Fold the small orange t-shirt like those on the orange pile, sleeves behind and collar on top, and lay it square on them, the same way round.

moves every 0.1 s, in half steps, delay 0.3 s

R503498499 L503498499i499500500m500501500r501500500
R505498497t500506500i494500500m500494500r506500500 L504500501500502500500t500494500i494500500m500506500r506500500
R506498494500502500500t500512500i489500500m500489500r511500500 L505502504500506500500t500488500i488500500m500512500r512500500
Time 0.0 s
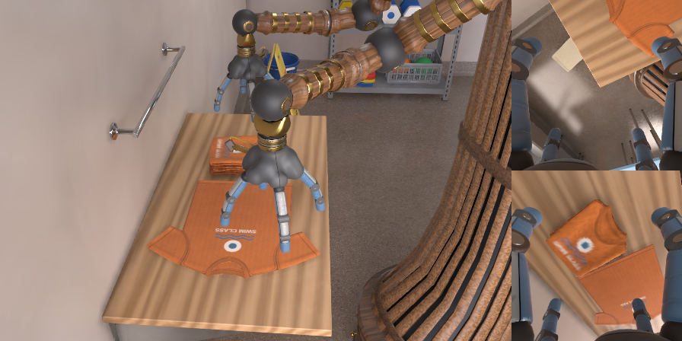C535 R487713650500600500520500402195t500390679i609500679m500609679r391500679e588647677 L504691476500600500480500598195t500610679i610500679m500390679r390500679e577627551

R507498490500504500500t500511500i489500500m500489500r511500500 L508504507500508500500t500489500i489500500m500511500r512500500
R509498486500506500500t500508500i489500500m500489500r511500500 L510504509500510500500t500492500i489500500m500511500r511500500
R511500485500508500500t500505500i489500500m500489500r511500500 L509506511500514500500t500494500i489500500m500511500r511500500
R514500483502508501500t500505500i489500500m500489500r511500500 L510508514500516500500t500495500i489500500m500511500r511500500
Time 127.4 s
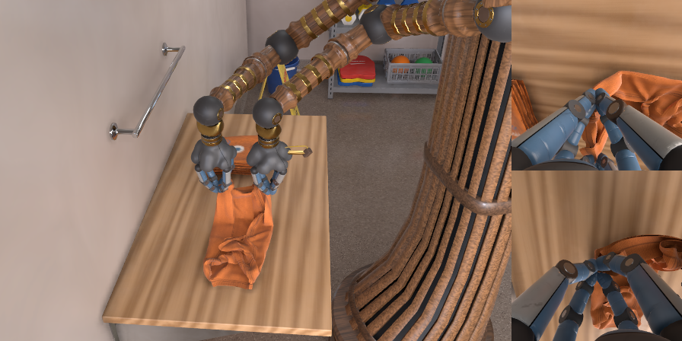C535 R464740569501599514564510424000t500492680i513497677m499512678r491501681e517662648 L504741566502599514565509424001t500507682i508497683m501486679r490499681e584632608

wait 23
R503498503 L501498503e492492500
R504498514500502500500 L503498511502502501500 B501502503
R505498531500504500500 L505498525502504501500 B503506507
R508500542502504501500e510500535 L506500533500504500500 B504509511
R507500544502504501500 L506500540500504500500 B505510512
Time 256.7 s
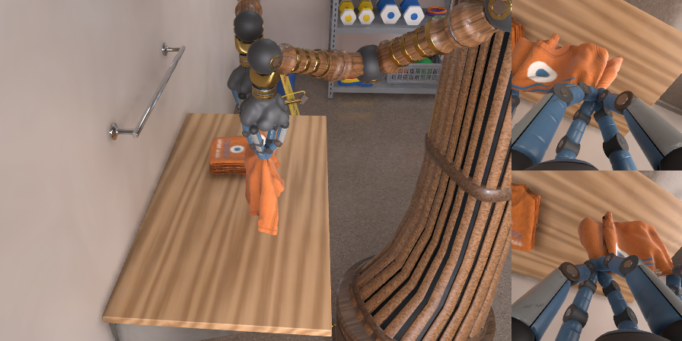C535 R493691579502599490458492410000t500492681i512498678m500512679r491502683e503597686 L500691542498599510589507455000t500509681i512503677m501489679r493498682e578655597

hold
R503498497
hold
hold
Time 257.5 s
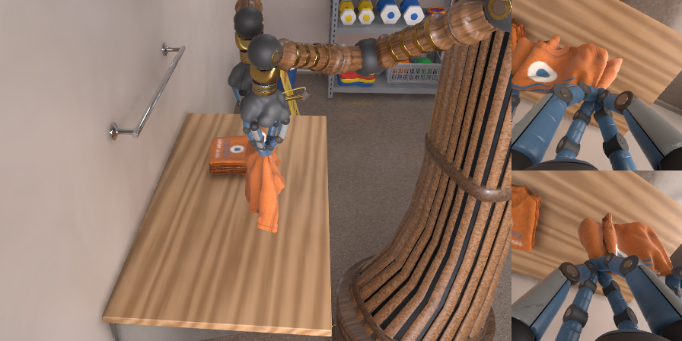C535 R493690579502599490458492410000t500492681i512498678m500512679r491502683e504597686 L500690542498599510589506455000t500509681i512503677m501489679r493498682e578652599

hold
hold
hold
hold
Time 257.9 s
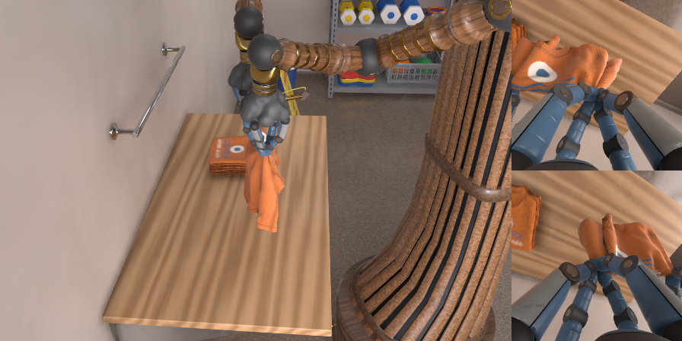C535 R493690579502599490458492410000t500492681i512498678m500512679r491502683e504597686 L500690542498599510589506455000t500509681i512503677m501489679r493498682e578652599

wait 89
R509498499 L511498499e496490505
R516498501 L516498501e500482515
R524496503 L524496503e505474523
R532496504 L532496504e509468530
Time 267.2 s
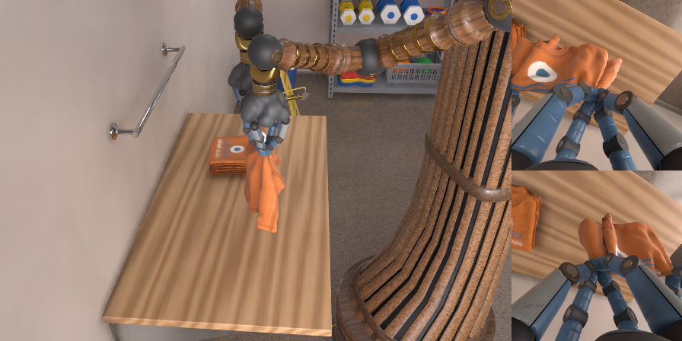C535 R493690579502599490458492410000t500492681i512498678m500512679r491502683e504597686 L500690542498599510589506455000t500508681i512503677m502489679r493498682e578652600

R538498506 L538496506e513464533
R540498506 L540498506e513462533
R541498504 L540498506e515460534
R541498504 L541498504e513458531
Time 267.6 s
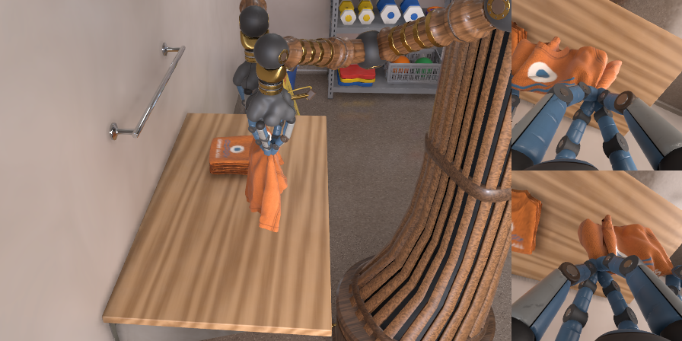C535 R498690580502599490458492410000t500492681i512498678m500512679r491502683e504596688 L506690543498599510589507455000t500508681i512503677m502489679r493498682e581645606

R540498506 L541498504e513456531
R540498506 L540498506e515454532
R540498506 L540496506e514452529
R541496504 L540496506e512450527
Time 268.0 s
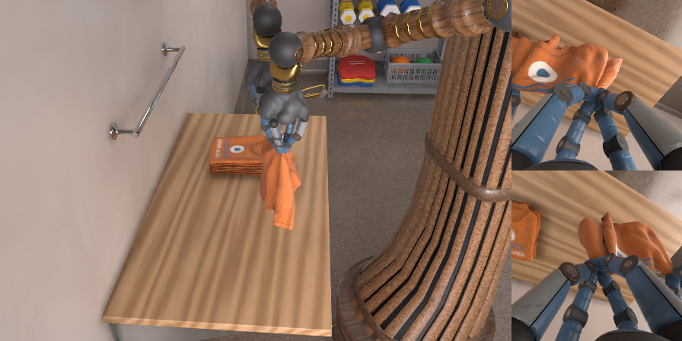C535 R508689582502599490458492410000t500492681i512498678m500512679r491502683e505596690 L515690545497599510589507455000t500509681i512503677m502489679r493498682e585636614

R541498504 L540498506e513452525
R541498504 L540498506e519468521
R538498506 L538496506e522494511
R534498504 L534498504e520502509
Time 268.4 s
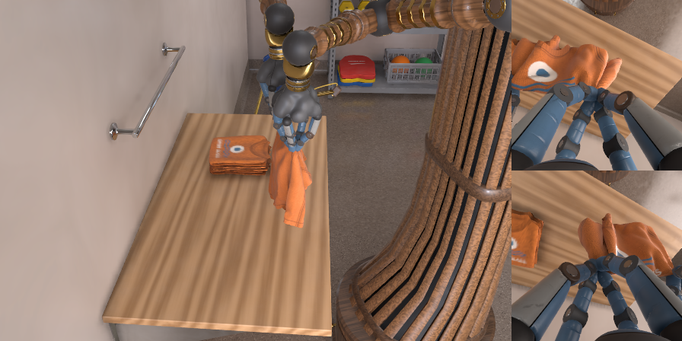C535 R516689583502599490458492410000t500492681i512498678m500512679r491502683e506597691 L523689546497599510589507455000t500509681i512503677m502489679r493498682e589626621

R527498502 L527498502e515500507
R518498502 L518498502e508500502
R511498499
hold
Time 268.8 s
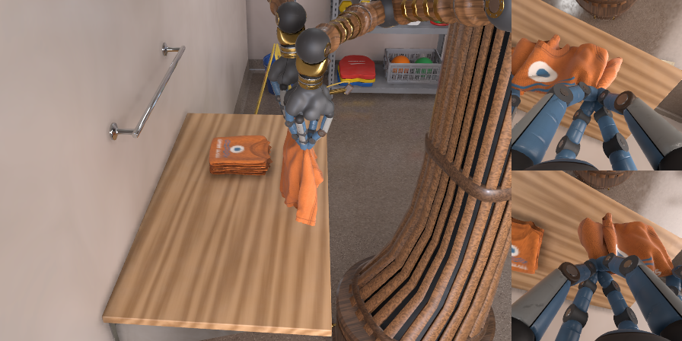C535 R523689585502599490458492410000t500492681i512498678m500512679r491502683e506597691 L530689548497599510589507455000t500509681i512503677m502489679r493498682e594625624

hold
hold
hold
L504498499
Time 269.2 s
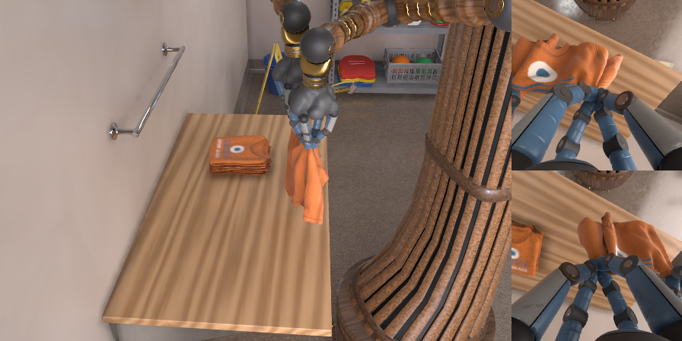C535 R524689585502599490458492410000t500492681i512498678m500512679r491502683e506597691 L531689548498599510589506455000t500508681i512503677m502489679r493498682e595625624

hold
B500499499
B499493497
B497483493
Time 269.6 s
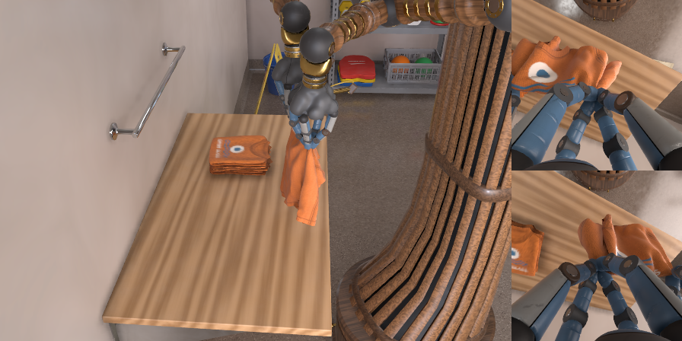C535 R524689585502599490458492410000t500492681i512498678m500512679r491502683e506597691 L531689548498599510589506455000t500508681i512503677m502489679r493498682e595625624

B495474488
B494466483
B493459480
B491453478
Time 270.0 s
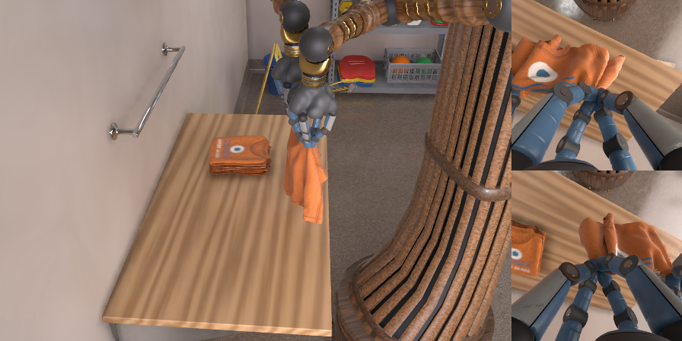C535 R523689590502600491456492410000t500492681i512498678m500512679r491502683e508597701 L530689553498599510588507454000t500509681i512503677m502489679r493498682e595625632

B490450477
B490449476
B491450476
B491453478
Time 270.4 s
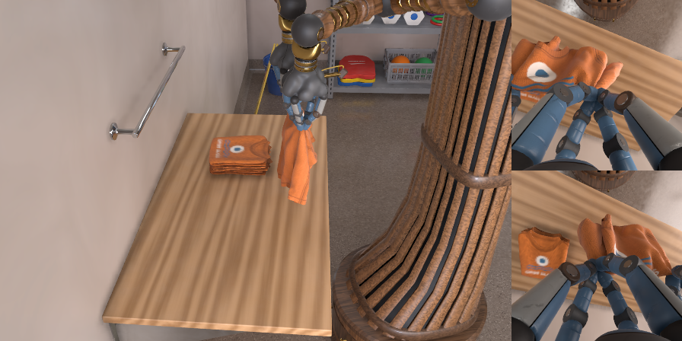C535 R522689618501599490451492413000t500492681i512498678m500512679r491502683e514597730 L527689580499599510585506448000t500508681i512503677m502489679r493498682e597625655

B492458480
B493463482
B495470485
B497479490
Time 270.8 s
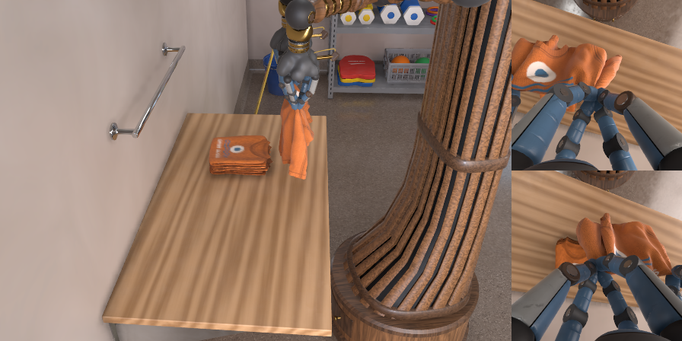C535 R524689648500599490445492417000t500492681i512498678m500512679r491502683e522597758 L525689610499600510582506443000t500509681i512503677m502489679r493498682e600625678

B498489495
hold
hold
hold
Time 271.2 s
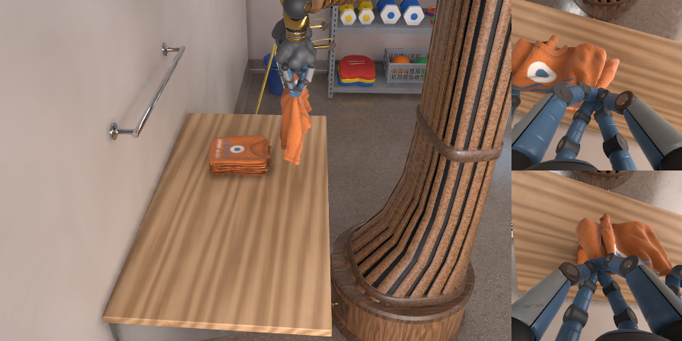C535 R525689664500599489442491419000t500492681i512498678m500512679r491502683e527597771 L525689627500600510579506439000t500509681i512503677m502489679r493498682e602625689

hold
hold
hold
hold
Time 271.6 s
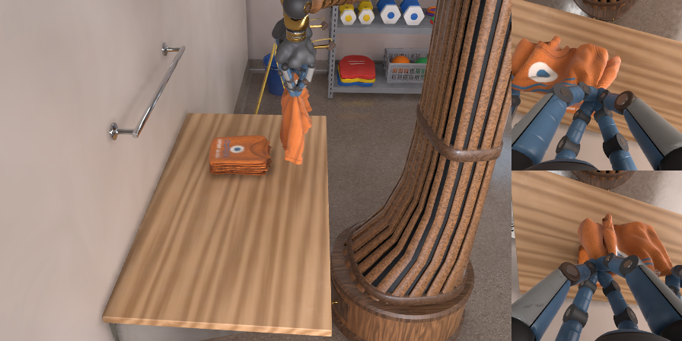C535 R525689663500600490442492419000t500492681i512498678m500512679r491502683e527597772 L525689625500599510579506439000t500509681i512503677m502489679r493498682e602625689

hold
hold
hold
hold
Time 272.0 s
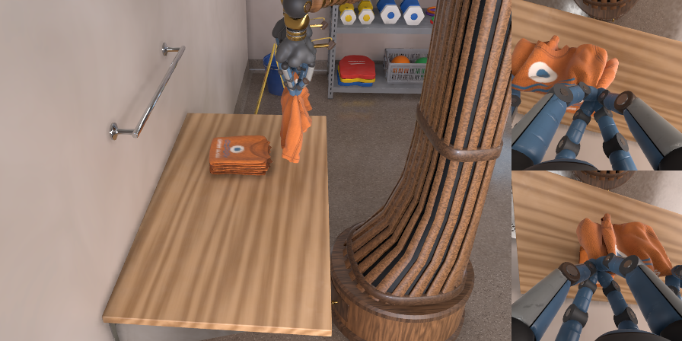C535 R525689664500599490442492419000t500492681i512498678m500512679r491502683e527597772 L525689627500600510579506439000t500509681i512503677m502489679r493498682e602625689

L504498501
hold
hold
hold
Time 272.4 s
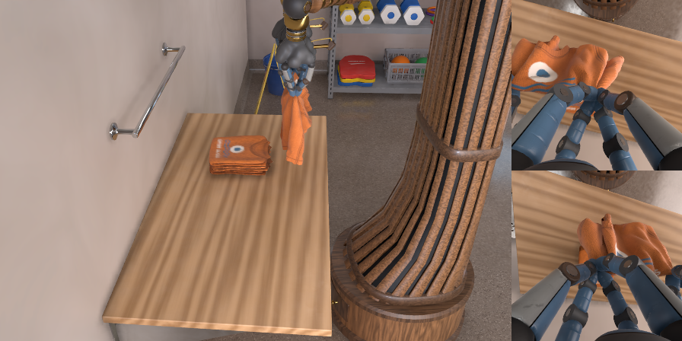C535 R525689664500599490442492419000t500492681i512498678m500512679r491502683e527597772 L525689626500599510579506439000t500509681i512503677m502489679r493498682e603625689

hold
hold
R498502499 L499502497
R494506500 L494508498
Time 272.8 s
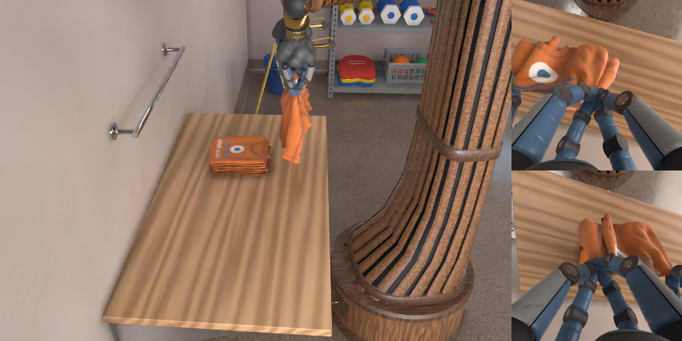C535 R525689664500599490442492419000t500492681i512498678m500512679r491502683e527597772 L525689626500599510579506439000t500509681i512503677m502489679r493498682e603625689

R489510501 L488512498
R485514500 L484514497
R479516500 L478516495
R473516500 L473516498
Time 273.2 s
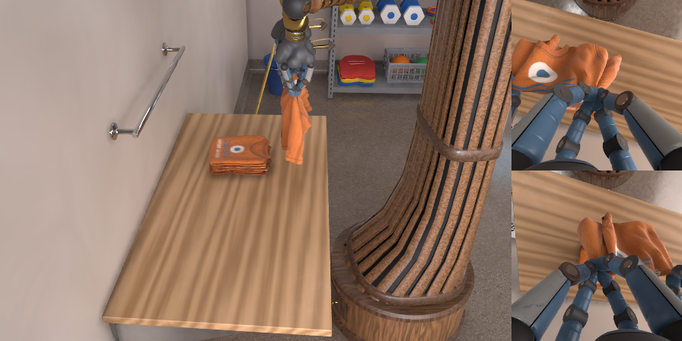C535 R523691664500599490442492419000t500492681i512498678m500512679r491502683e527598772 L524691627500599510579506439000t500509681i512503677m502489679r493498682e601626689

R466512500 L469512499502500501500
R465508499 L465510497
R461506498e497498497 L461506496
R459504498e495498494 L459504498
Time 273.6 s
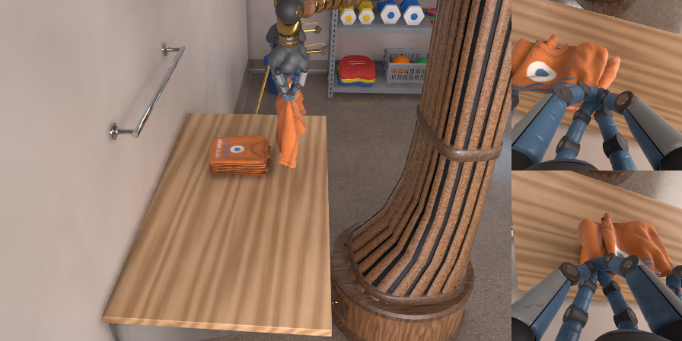C535 R517694665500599490442492419000t500492681i512498678m500512679r491502683e527600772 L517694626500599510579506439000t500509681i512503677m502489679r493498682e596627687

R459502498e495498494 L458504499
R459504498 L459504498
R459504498 L459504498e464494489
R461506498 L461506498
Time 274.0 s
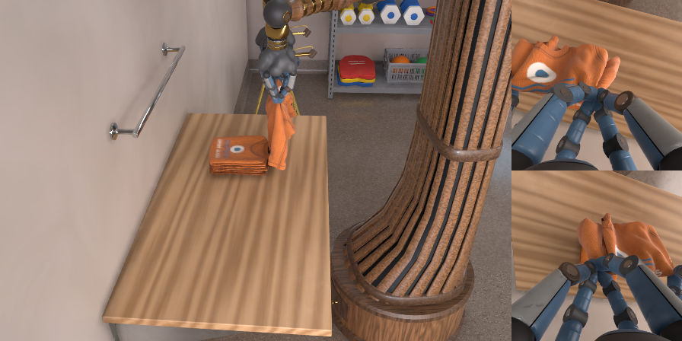C535 R508696665501599490442492419000t500492681i512498678m500512679r491502683e526600770 L508696626500599511579506439000t500509681i512503677m502489679r493498682e589627684

R461510498499500504500 L463510499
R463514497 L463514497501500504500
R465516497501500504500 L463518497500500506500
R465518497500500506500e493510487 L465520497500500506500
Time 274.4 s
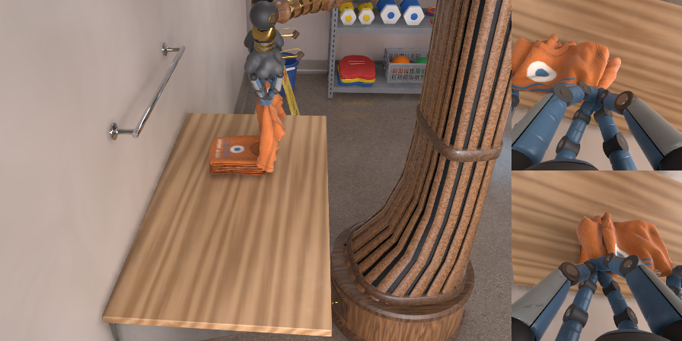C535 R499697665500599490442492419000t500492681i512498678m500512679r491502683e525601769 L500697626500599511579506439000t500509681i512503677m502489679r493498682e582627682

R465522497e493510487 L467520498500500506500
R467522498501502504500e493512487 L467522498500500506500
R467522498501502504500e495514490 L465522497
R467522498500500506500 L467522498501498504500
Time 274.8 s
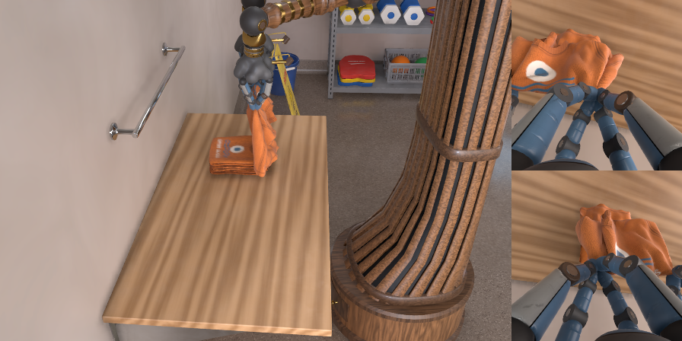C535 R490702664497599490442490419000t500492681i512498678m500512679r491502683e524603766 L490702626497599511579509439000t500509681i512503677m502489679r493498682e578629679

R467522498 L467522498
R469522499499500504500 L469522499501500504500e478506485
R471522499499500504500 L470522497501500504500e481504488
R473520498501500504500 L473520498501500504500
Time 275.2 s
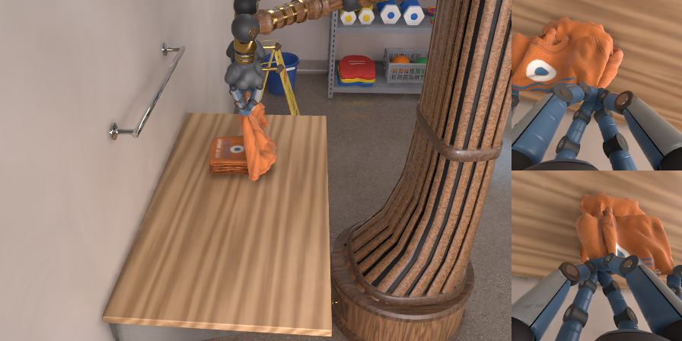C535 R483707664495599490442489419000t500492681i512498678m500512679r491502683e523606763 L483707626495599510579510440000t500509681i512503677m502489679r493498682e574631676

R478516497 L480516498501500504500
R484512497 L484512499
R488510498499500502500 L488510498
R492506500 L492506498499500502500
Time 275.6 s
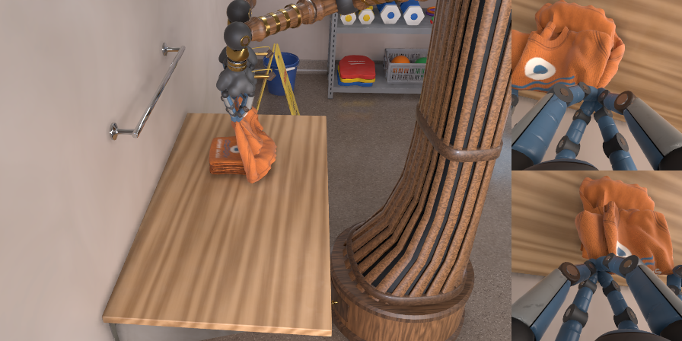C535 R476712664493599490442487419000t500492681i512498678m500512679r491502683e522610761 L476712626493599511579512440000t500509681i512503677m502489679r493498682e570633673

R496502499 L497502497
hold
R503498497501500503500
hold
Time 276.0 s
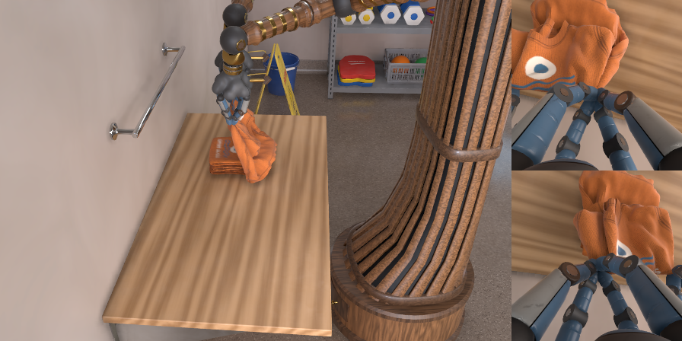C535 R473714664492599489442487419000t500492681i512498678m500512679r491502683e522611760 L473714626492599510579513440000t500509681i512503677m502489679r493498682e569634672

hold
hold
hold
hold
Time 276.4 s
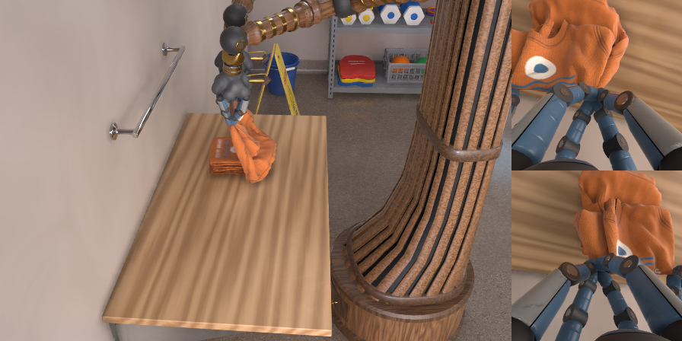C535 R473714664491599490443487419000t500492681i512498678m500512679r491502683e521611760 L473714626491599510579513440000t500509681i512503677m502489679r493498682e569634672

hold
hold
hold
hold
R503498499
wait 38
R501500498 L501502498
R496502499 L497504497
R492506498 L492506498501500503500
R488510498499500502500e496502492 L488508498
R486512498 L485512500499500502500
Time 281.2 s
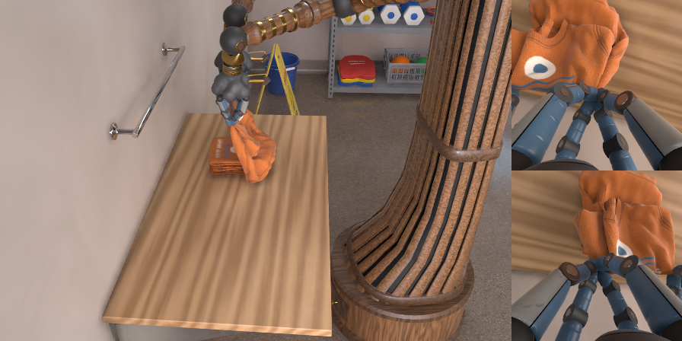C535 R472715664491599490443487419000t500492681i512498678m500512679r491502683e521611760 L473715626492599510579513440000t500509681i512503677m502489679r493498682e568634671

R482512498 L484514499499500502500
R480516498501500504500 L480518498501500504500
R478518497 L476518497
R478520497499502504500 L477520499501500504500e480504483
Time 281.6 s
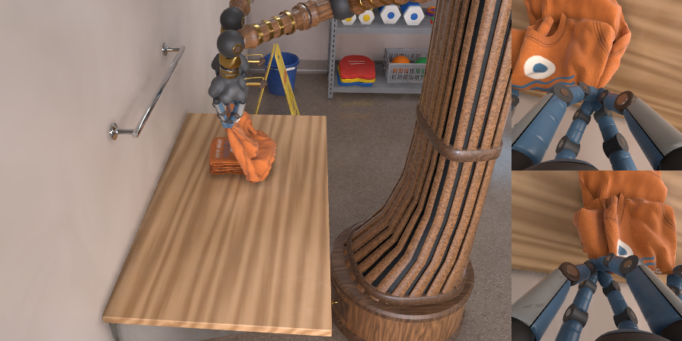C535 R469718664491599490443486419000t500492681i512498678m500512679r491502683e521612758 L469718626490599510579514440000t500509681i512503677m502489679r493498682e567635670

R475520499499502504500 L478520497e480502483
R477520499501500504500 L478520497501500504500
R477518499501500504500 L475518499
R476520497501500504500 L475518499499498504500
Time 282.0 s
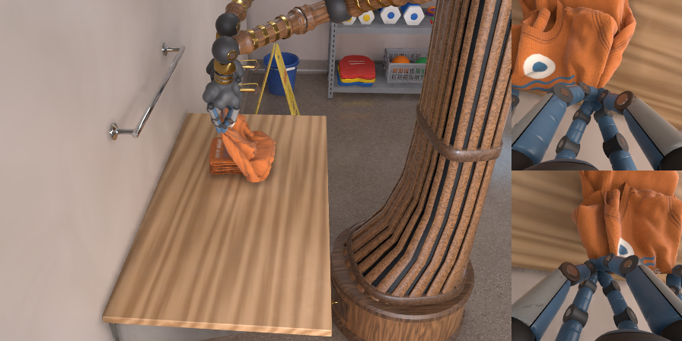C535 R463722664488599489442485420000t500492681i512498678m500512679r491502683e520615756 L463723626488599511578516440000t500509681i512503677m502489679r493498682e563636667

R474520496 L473520498
R471518497501500503500 L473520500499500504500
R469518499503502503500 L471520497499500504500
R471520497503500503500e489510469 L470520497499500504500
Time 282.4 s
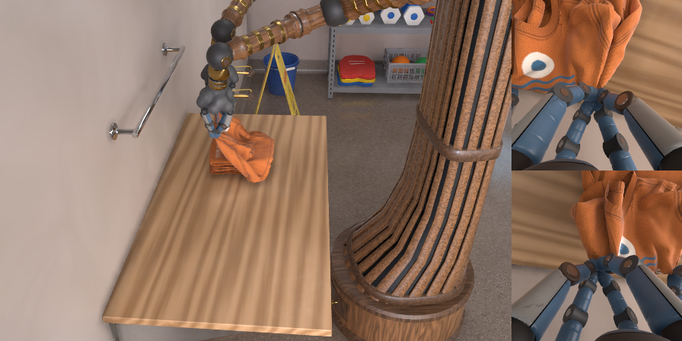C535 R457727664486599490443484419000t500492681i512498678m500512679r491502683e519619752 L457727626486599510578517440000t500509681i512503677m502489679r493498682e560639663

R473520498503500505500 L471520497499500504500
R475520499 L478520497499500504500
R484522499501500503500 L484520499499500504500e483504480
R489522501503500503500 L490522499497500503500e486506483
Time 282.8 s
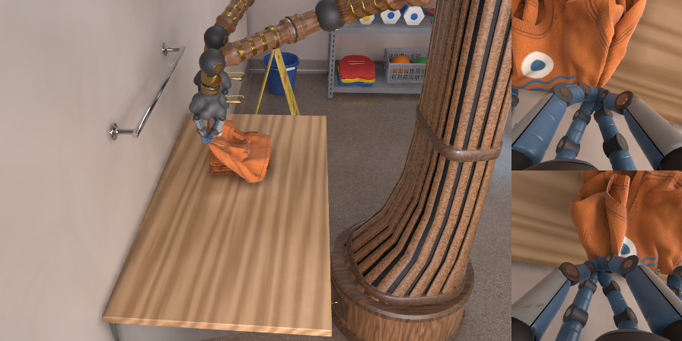C535 R450732664484598492443484419000t500492681i512498678m500512679r491502683e517621747 L450732626485598508578517440000t500509681i512503677m502489679r493498682e556640658

R498524499 L497524501e492510485
R505530497502500501500 L504530499497500501500
R509532497503502499500 L509532499498500499500
R513530498503500497500 L513530498499500497500
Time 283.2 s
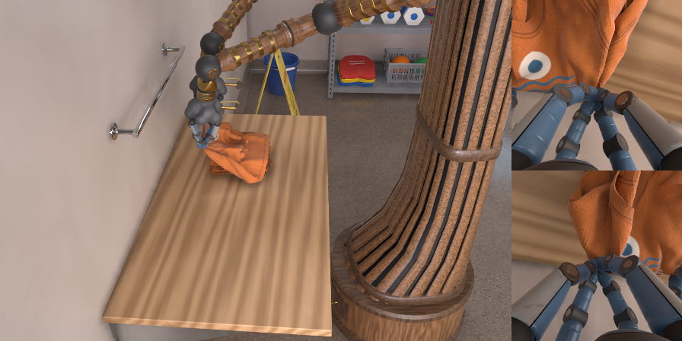C535 R447738664483598493443485419000t500492681i512498678m500512679r491502683e517624744 L447738626483598507578517439000t500509681i512503677m502489679r493498682e555642656

R515526498503500497500 L515526498499500497500
R518522497501500496500e498512485 L518522497499500497500
R520516498501500496500 L520518498497500495500
R520510498503500497500 L521512498497500495500
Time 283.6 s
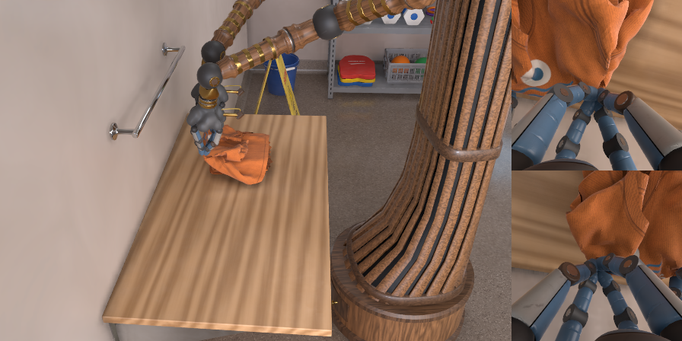C535 R449746664486599495443488419000t500492681i512498678m500512679r491502683e517628741 L449745626485599505578515439000t500508681i512503677m502489679r493498682e556646654

R521508498503500497500 L519508500499500496500
R517506499501500496500 L517506499
R513504498 L513504498499500497500
R509502499
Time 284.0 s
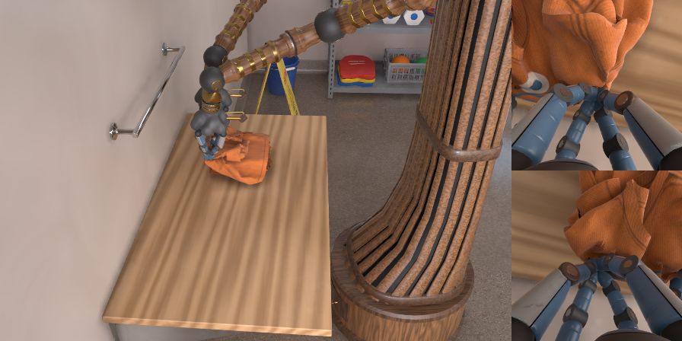C535 R453748664489599497442491419000t500492681i512498678m500512679r491502683e517629740 L453748626489599504579511439000t500508681i512503677m502489679r493498682e557648654

hold
hold
hold
hold
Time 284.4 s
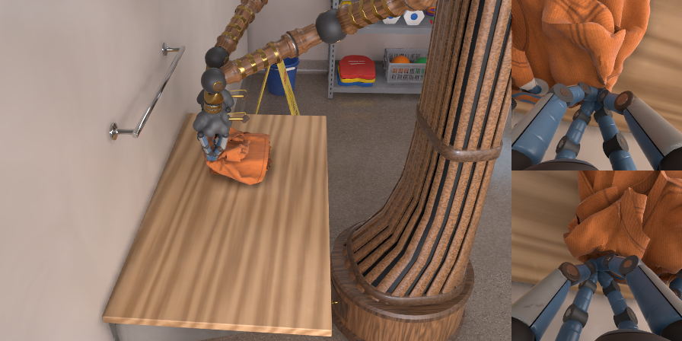C535 R454749664489599496442491419000t500492681i512498678m500512679r491502683e518630740 L454749626490599503579510439000t500508681i512503677m502489679r493498682e558648654

hold
L504498501
hold
L503498499
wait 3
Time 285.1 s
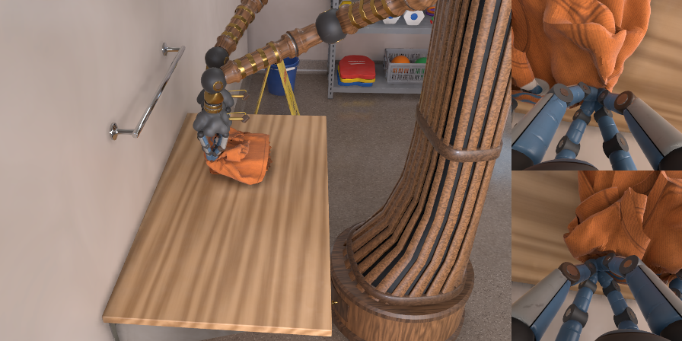C535 R454749664489599496442491419000t500492681i512498678m500512679r491502683e518630740 L454749626490599503579510439000t500508681i512503677m502489679r493498682e558648654

Rt500528481i467502476m500466475r543498470 L503498497r542502470
R504498501t500516487i479502484m500478483r528498481 L504498495t500487491i482497487m498523483r528502483e488494492
R503498503t500493496i504502496m500503495r499498494 L502498492t500507495i505497497m498494497r498502494
R503500505t500476498i522503501m500519499r478498497 Lt500521499i521497502m498483499r477501499
Rt500476500i524503502m500525502r473499498 L504500495t500523499i524497503m498477500r473501496
R501498503t500478501i523502503m500521504r477500499 L504498495m499479502r477500499
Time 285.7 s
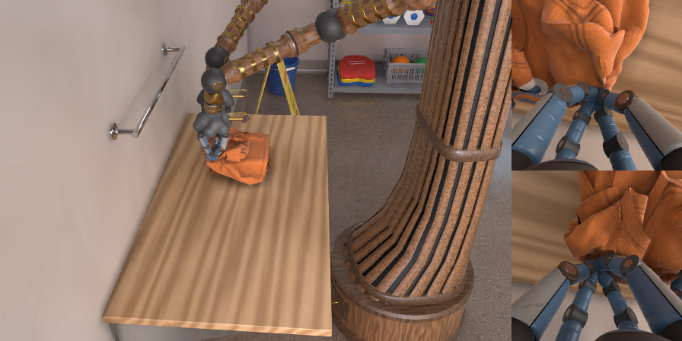C535 R454749665489599496442491419005t500488678i514498675m500513675r490501680e518629741 L454749625490599503579510439007t500514678i514502674m501487677r492500682e557647654

R501496503t500491501i516501502m500510502r489500500 L502498492i508500502m500489502r487500500
R503496503t500498500m500502501 L502498492i503500501m500496501r495500500
R503498503m500499500r501500500 L502498494i502500501
R503496503t500505499i494499499m500494498r507500498 L502496494
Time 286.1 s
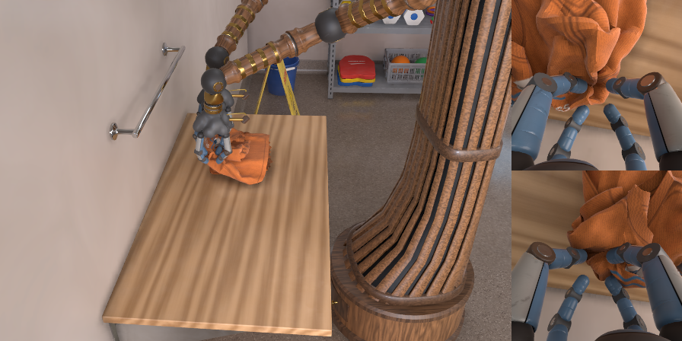C535 R454749666489599496442491419052t500463679i539501678m500535679r466500679e518629741 L454749624490599503579510439050t500534679i535500679m500465679r467500679e557647654

R501494503t500508497i487499496m500489495r512500495 L502494492
R501492503t500509496i484499494m500487494r513500494 L504490493i500500501
R503486505t500505498i491500497m500493497r507500497 L504486495i499500500
R503480505t500493503i505500504m500509504r489500504 L502482494
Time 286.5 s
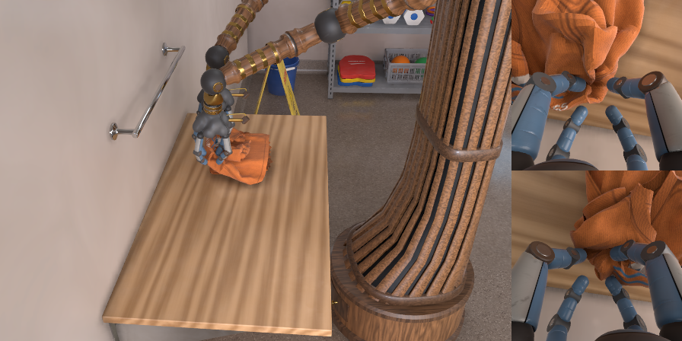C535 R454748667489599496442491419042t500469677i535500677m500530677r472500677e518629742 L454748623490599503579510439050t500534679i536500679m500465679r466500679e557647654

R501474503t500492504 L502476494
R502470501 L502470494
R503466503i503500501e494480505 L502464492
R503462505 L503462490
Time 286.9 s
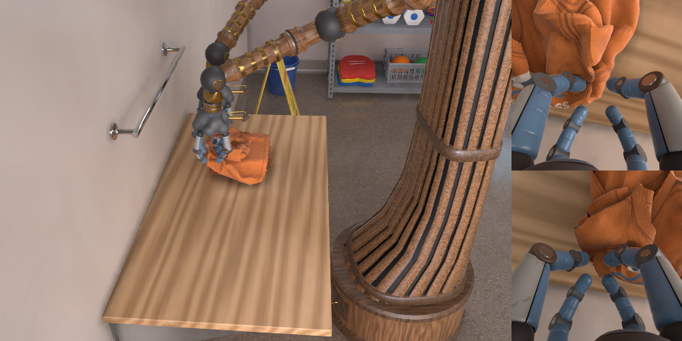C535 R454745668489599496442491419044t500467678i532500678m500531677r470500677e518627745 L454745623490599503579510439050t500534679i535500679m500465679r466500679e557646655

R503458505 L503458490e488478505
R503460505 L502460492
R501474503 L502474494
hold
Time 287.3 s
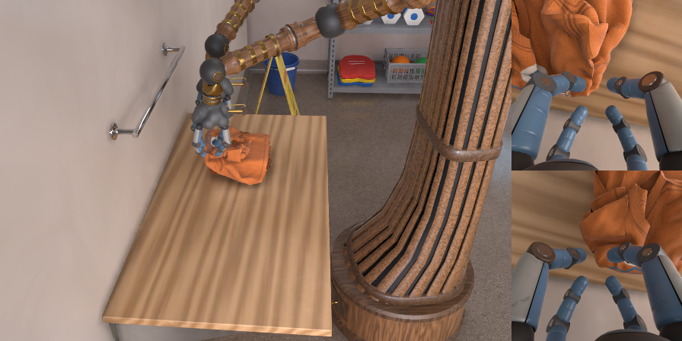C535 R454737669489599497442491419049t500465679i535500679m500534678r466500678e518622748 L454737621489599503579510439050t500534679i535500679m500465679r466500679e557643657

R503498497
hold
R504496499 L505496497
R515482505499500497500 L515482492503500499500
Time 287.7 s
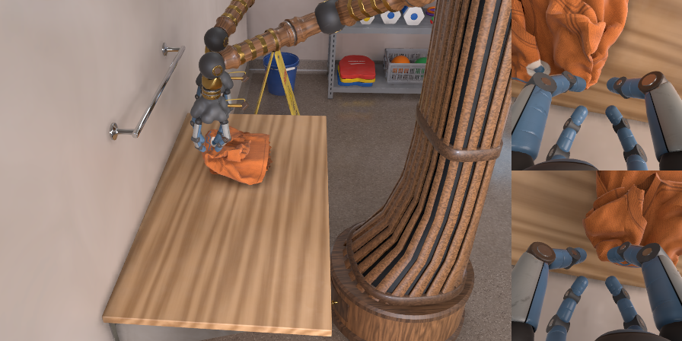C535 R454734670489599496442491419049t500465679i535500679m500534678r466500678e518620749 L454734621490599503579510439050t500534679i535500679m500465679r466500679e557642658

R526468510497500495500 L527468488504500495500
R531462514495500494500 L532462485504500493500
R534464513496500492500e510482528 L534464485504500493500
R532466512496500492500e507480523 L533468483504500493500
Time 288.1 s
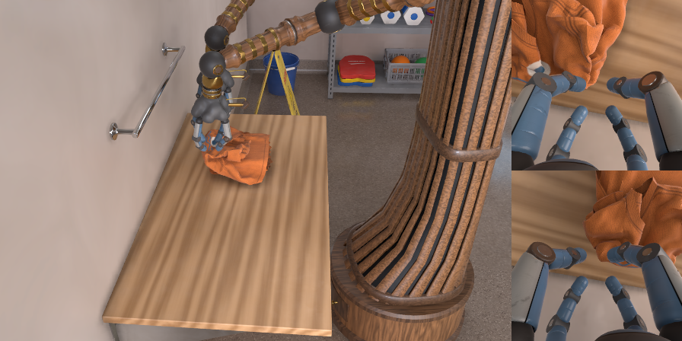C535 R457730671491600496442491419049t500465679i535500679m500534678r466500678e519619752 L457730619491599505579510439050t500534679i535500679m500465679r466500679e557640659

R532466510496500492500 L533470483504500493500
R534468511496500492500 L535470484504500493500e492482504
R536470511496498492500 L536470486504502493500
R537474509495498494500 L538472487504502493500
